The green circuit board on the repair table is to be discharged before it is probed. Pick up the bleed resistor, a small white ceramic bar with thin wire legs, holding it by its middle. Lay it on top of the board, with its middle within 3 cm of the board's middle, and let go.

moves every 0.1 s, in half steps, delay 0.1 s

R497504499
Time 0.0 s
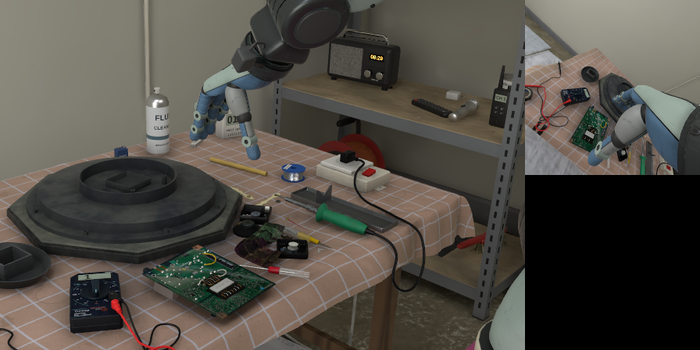C521 R492571466500600500427500568081t513490603i518589604m503590605r489590602l476588586e602474442

R497504499m500499500
Ri498500500m500484499r500491501l500498501
Ri496500500m500463488r500464495l502480506
Ri496500500m501453468r502446473l505455497
Ri497500500m502464463r502456456l506448473
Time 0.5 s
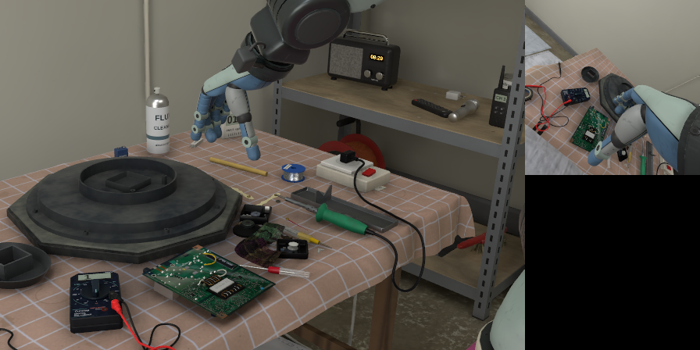C521 R492571466500600500427500568073t513490603i515589604m503562599r489566601l477576590e602474442

Rm501484473l504467460
Rm501496488l502489468
Rm500499494l500500488
Rt500501500m500500496r500501495l500501496
R497506511t500509501i500492501r500501496
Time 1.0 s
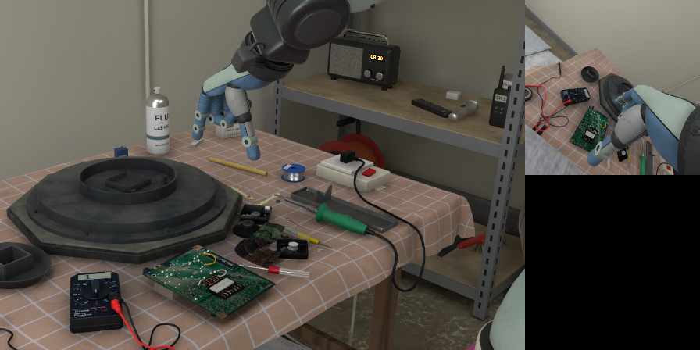C521 R492571466500600500427500568061t513489603i513589604m505537564r491533559l482532552e602474442

R498508527502500499500t500513501i500489501
R498510550503498498500t500515501i500487501
R499514574505496497500t500513500i500487500
R500518592505496497500t500505500i500494500
R501520600505496497500t501518499i501481499m500500498r500500498l500500498
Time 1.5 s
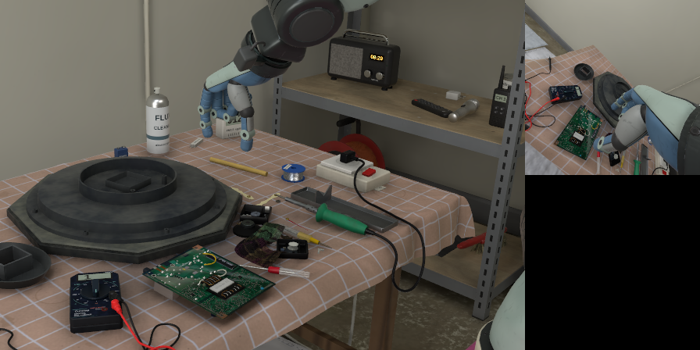C521 R492573480502600503425500566035t513507605i513572605m505537563r491534556l482533550e600474443

R500520603508494498500t500503500i500497500m500499500r501500500l500500499
R500522606510494496500t501516498i501485498m500500498r500500499l501500499
R499522604509494495500t499495500i499506500m500500501r500500501l501500501
R500522606509494495500i499505500
R500522603511494495500
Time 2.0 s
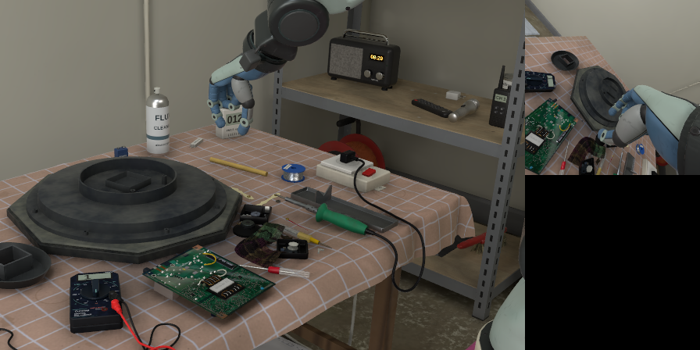C521 R493578508505599509422498562020t513517604i513562605m505537562r492534555l482533550e590474449

R500522603511492495500
R499524604511492495500
R499524604511492495500
R496526604511492495500
R496526604511492495500
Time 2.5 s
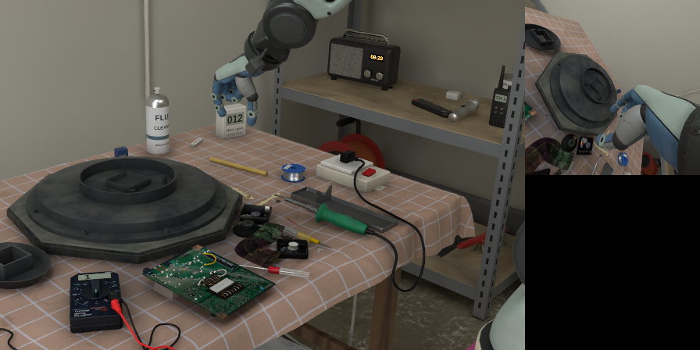C521 R494583537509598520417496556028t512511604i513567605m505537563r492534556l482533550e577477459

R496526601512492493500
R496528601512492493500
R495528602511492495500
R496528604511492495500
R495530602511492495500
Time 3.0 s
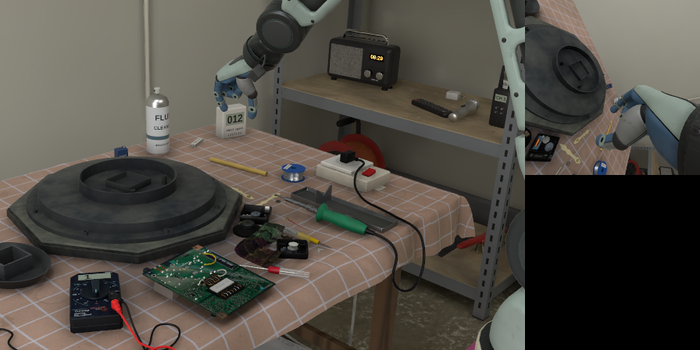C521 R494589566512595530413495549028t512511604i513567605m505537563r492534556l482533550e568483477

R494532600511492495500
R491530600513492494500
R490532602513492494500
R489534601511492495500
R489534601511492495500
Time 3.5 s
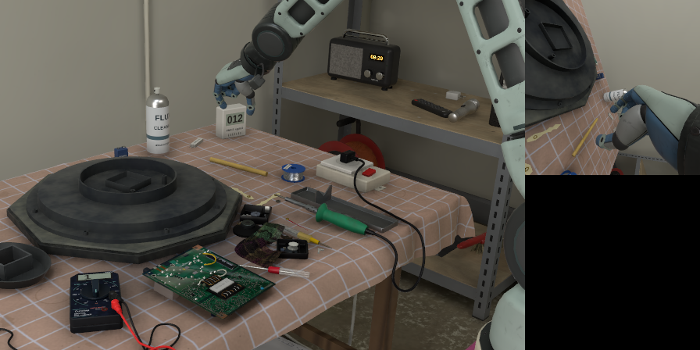C521 R492597594514590541409495541028t512511604i513567605m505537563r492534556l482533550e563493497

R488536602510492494500
R487536600509492495500
R484538597510494496500
R481540599510494496500
R477542596510494496500
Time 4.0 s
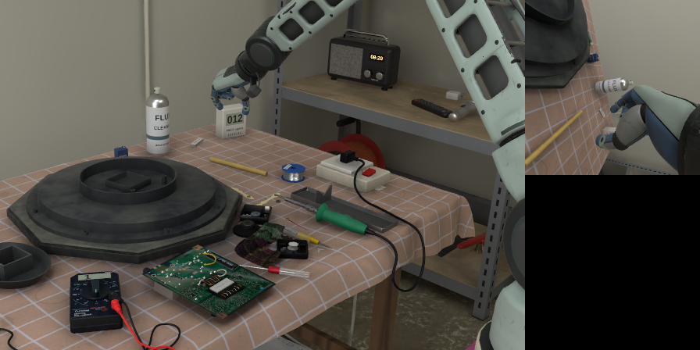C521 R489605622515586549406496534028t512511604i513567605m505537563r492534556l482533550e562509520

R477546596510494496500
R470548589508494498500
R466550589506494499500
R461552585506496499500
R457558578503498498500
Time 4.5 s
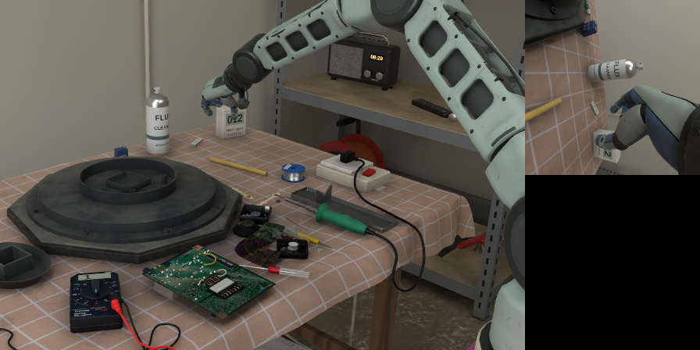C521 R482617647514582556404497529028t512511604i513567605m505537563r492534556l482533550e561534540

R453556564
R458550550503500501500
R464538534503500501500
R472528520
R485518509
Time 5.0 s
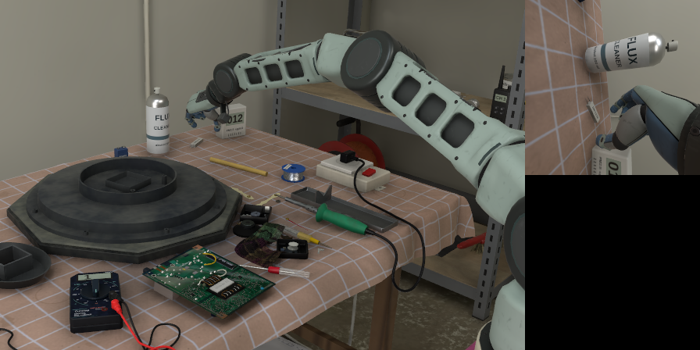C521 R471629662515581557404498528028t512511604i513567605m505537563r492534556l482533550e553566550

hold
hold
hold
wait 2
R497504499
R494506499
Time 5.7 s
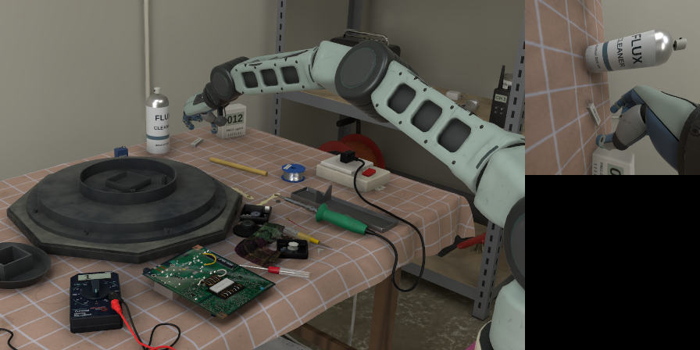C521 R470630662515581557404497528028t512511604i513567605m505537563r492534556l482533550e551570550

hold
hold
Rt500502500i500499500
R496508500t500506500i500495500
R493510500
R491512501t500505500i500495500
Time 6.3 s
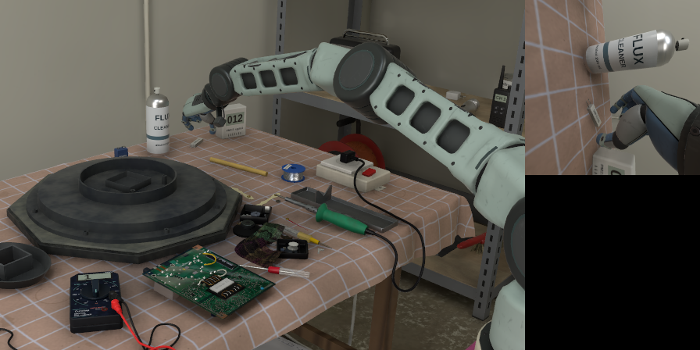C521 R469631662515581557404497528024t512514604i513565605m505537563r492534556l482533550e550571550

R492512502t500504500i500496500
R492514502t501505499i501495499
R492514502t502516496i502484496m500500498r500500498l500500498
R492512502t500504499i500496499m501500500r500500499l500499500
R492514502t501512497i501489497m500500498r500500498l500500498
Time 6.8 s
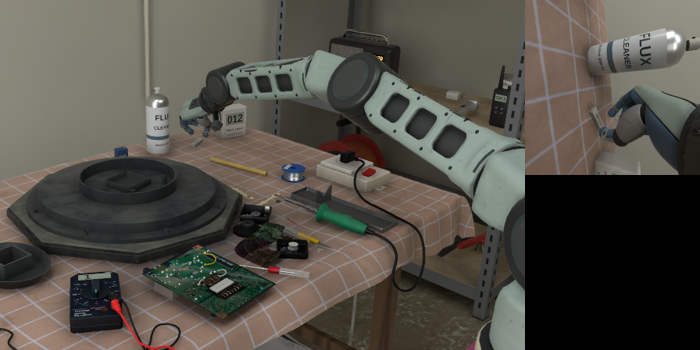C521 R468633663515581557404497528006t514526603i514553603m505537561r492534555l482533549e548575549

R494514501t499492502i499508502m500500501r500500501l500500501
R494514499i499507502
R496514500
R496516500
R496516500
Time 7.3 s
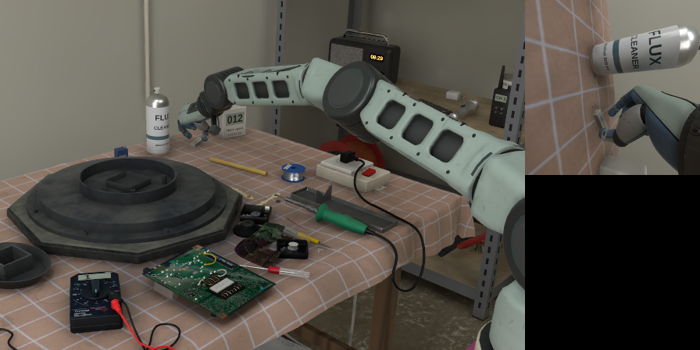C521 R467636663515581557404497528015t513520604i513559605m505537562r492534555l482533550e546579549

R497514499
R497516499
R498514501
R497514499
R497504499
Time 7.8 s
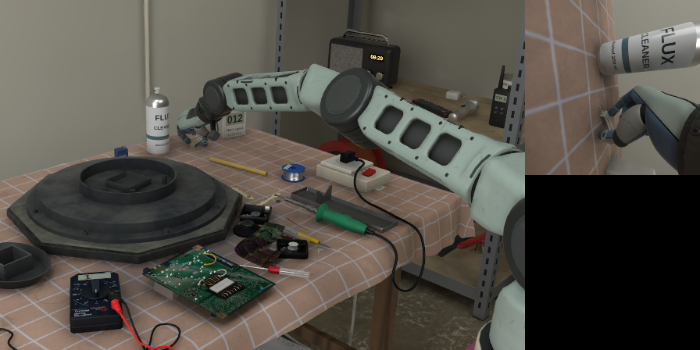C521 R466639663515581557404497528016t512519604i513559605m505537562r492534555l482533550e545582549

hold
hold
R500504500
hold
hold
hold
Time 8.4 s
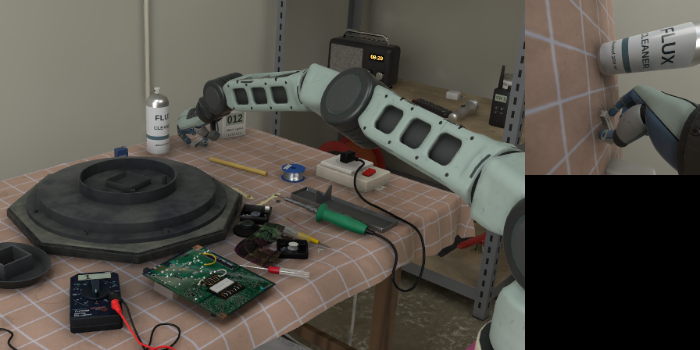C521 R466639663515581557404497528016t512519604i513559605m505537562r492534555l482533550e545582549

R497506499
R497508499
hold
R500508500
Rt502500500
Rt502500501
R498508501500498500500t502504500i500497500
Rt501504500i499496500
Rt501506500i500496500
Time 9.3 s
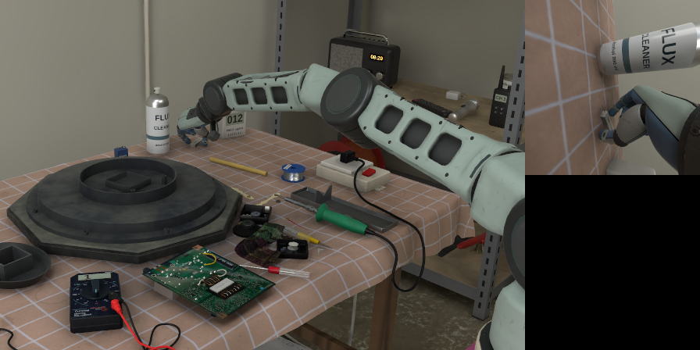C521 R466639663514581557404497528015t512520605i513559605m505537562r492534555l482533550e545582549

Ri500496500
Rt502505500i501496500
Rt502506500i500496500
Rt502506500i500496500
Rt502506500i500495500
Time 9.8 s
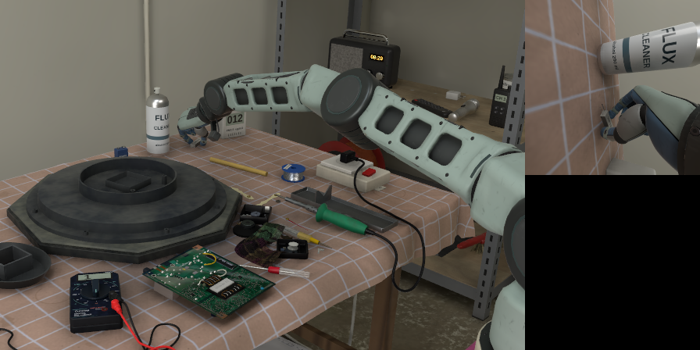C521 R466639663514581557404497528007t511525605i513553605m505537562r492534555l482533550e546582549

Rt502506500i501495500
Rt502503500
Rt502506498i501495498
Rt502511496i501491496m500500498r500500498l500500498
R499508498t503514495i502487495m500500497
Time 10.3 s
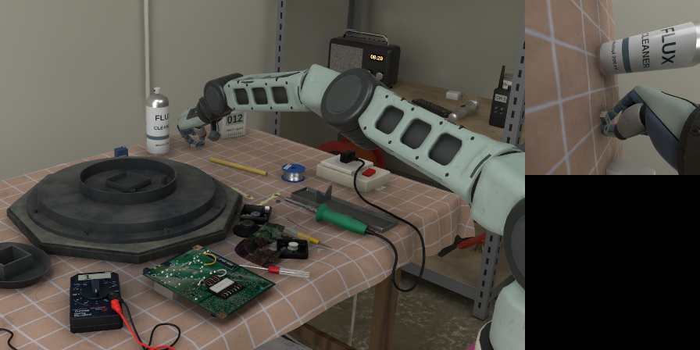C521 R466639664514581557404497528003t511528605i513551606m505537562r492534555l482533550e546582549

R499502498r500500497l501500498
R499494498i502488496m500500497l501500498
R499478498t502510497i502490497r500500498
R500466496t501506498i501493498m500500497r500500498l500500498
R502458492t501505498i501494498r500500498l500500498
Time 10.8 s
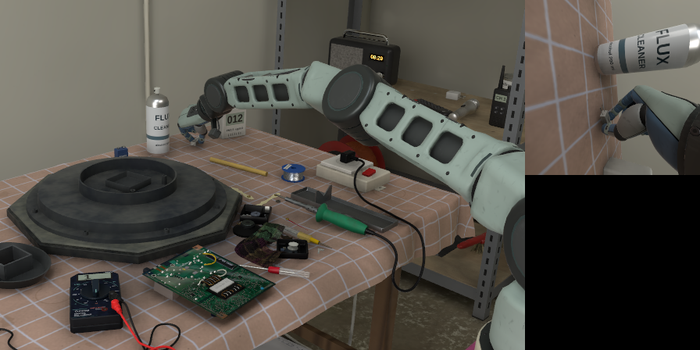C521 R467637663514581557404497528001t512530604i513550605m505537558r492534552l483533547e546580549

R504456488m500500498r500501498
R506466487l500501499
R505480490
R501492494
hold
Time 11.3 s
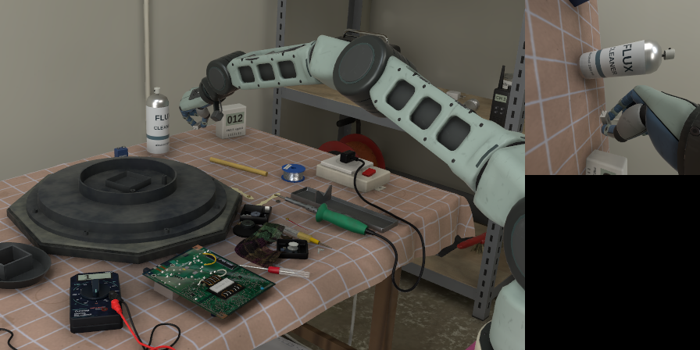C521 R468626661514581557404497528002t512528604i514550605m505537556r492534550l482534545e550567549

hold
hold
R509496495
R522488486
R533476466
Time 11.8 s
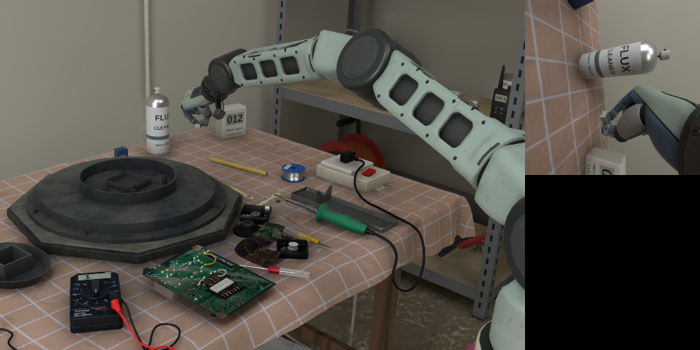C521 R470625660514581557404497528002t512528604i514550605m505537556r492534550l482534545e551565549

R536474440
R534474418t501507498
R529480402t501509498i501493498
R521486398t501510498i501492498m500500499r500501499l500500499
R517492398t501511497i501491497m500500498l500501499
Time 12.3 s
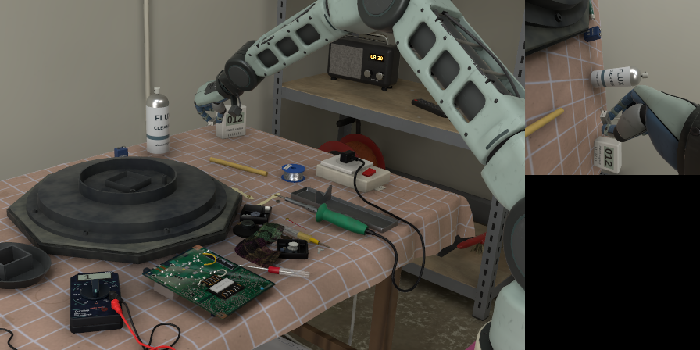C521 R479618640514581558404497528002t512529604i514550605m505537556r492535550l482534545e556534538

R512494394t501511497i501489496r500501498
R510494395t502512496i502487495m500501498l500501499
R507496393
R506498395i502488496l500500499
R503500395
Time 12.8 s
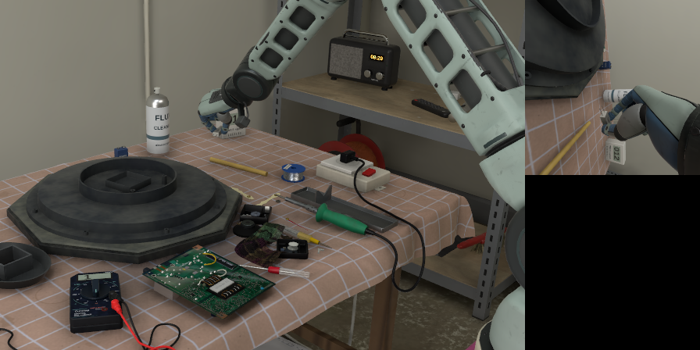C521 R483615611514581557404497528002t511529605i513549605m505538553r492536548l482535543e543512512

R503502395
R499502392
R500504394
R499504392
R499506395t501509497i501491497r499501499
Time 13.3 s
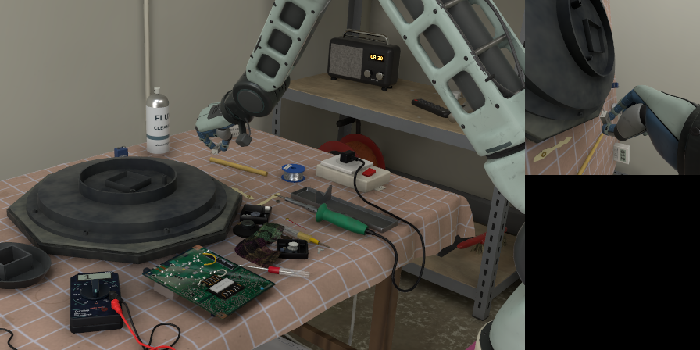C521 R484614582514581557404497528002t511529605i513550605m505538553r492536547l482535543e534502487

R497506396t501505498i501494498r499500500l500500501
R498508393m500499501r500500501
R497510392m500499502r500499502l501499502
R496510394t501507498i501495498
R496510394
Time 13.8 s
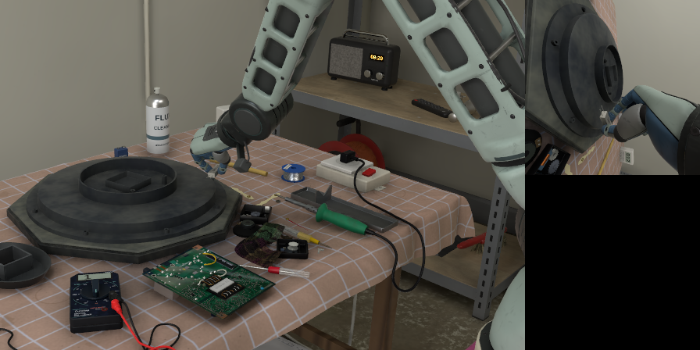C521 R484615553514581557404497528003t511528604i513549605m505537554r492535549l482534544e530497463

R497512396
R497514396e503496414
R494516395499500498500e504500411
R493520394
R496522394
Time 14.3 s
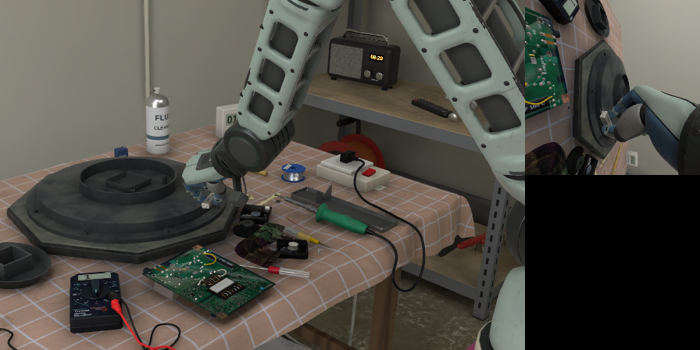C521 R484617525514581557404497528002t511528604i514550605m505537555r491535549l482534545e529497438

R495524397
R497528403
R496530418
R498528436
R500524458
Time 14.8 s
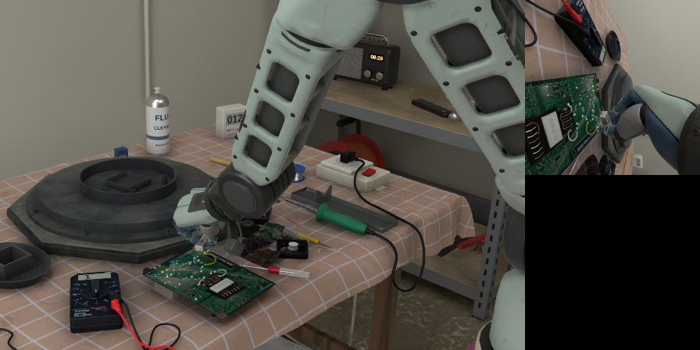C521 R483624500514581557404497528002t511528604i514550605m505537555r491535549l482534545e530502414

R498520473
R497514488
hold
hold
hold
R499504498
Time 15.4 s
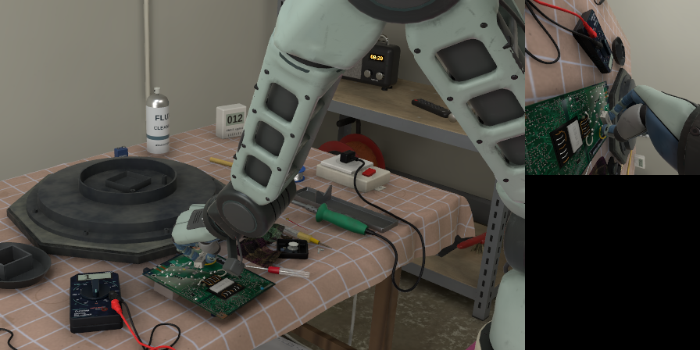C521 R483627495514581557404497528002t511528604i514550605m505537555r491535549l482534545e529505407

R501508497501500502500
R501512497502500503500
R503514498502500503500
R503514498505500504500
R501514497505500504500
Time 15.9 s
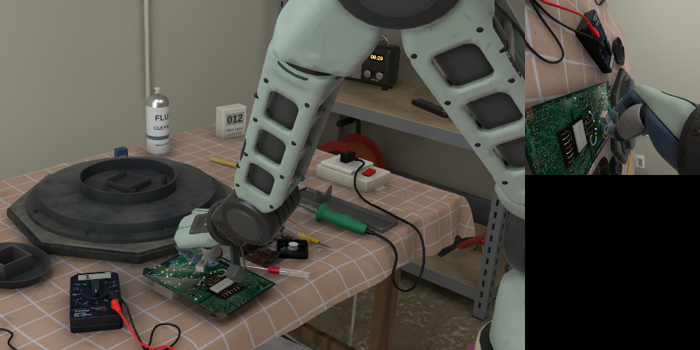C521 R484628494512580558404494528002t511528604i514550605m505537555r491535549l482534545e528506407

R498514497502500503500
R499514498502500503500
R500514500
R498514501
R498514501
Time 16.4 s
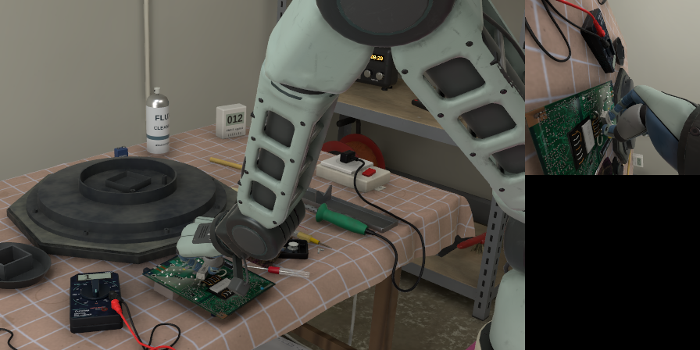C521 R485631494510579560404491528002t511528604i514550605m505537555r491535549l482534545e525509405

R497512499
R497510499
R497508499
R497504499t503507499i501494499m500500501r500500501
Ri501493498
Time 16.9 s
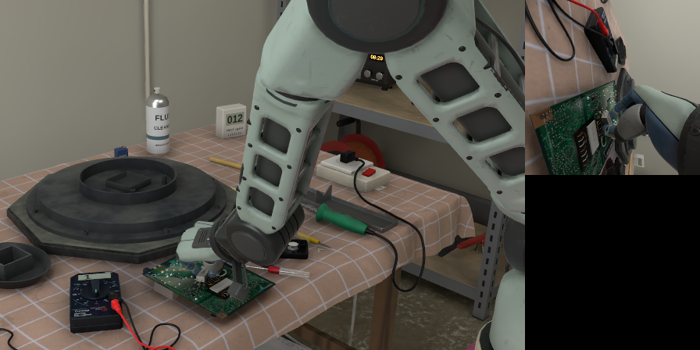C521 R484633494510579561404491528002t510529604i513550605m505537555r491535549l482534545e523511405

Rr500501500
R498504501m500500499r500500499
hold
hold
Rt501505499i500495499
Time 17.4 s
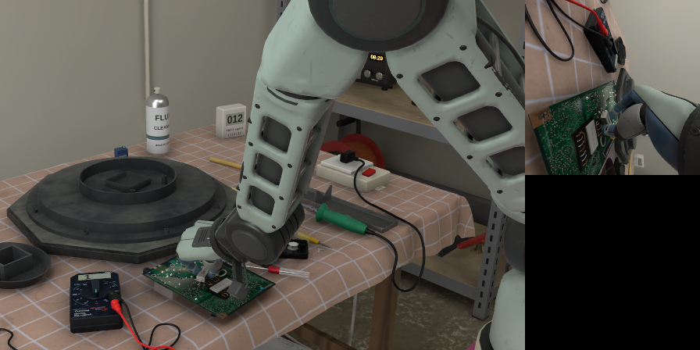C521 R484632494510579560404491528002t511528605i514550605m505537555r492535549l482534545e523510405

Rt500502500i500499500
Rt500499500i500501500m500500501
Rt500498500i500502500
Rt501496500i500503500
Rt501494500i500504500r500500501
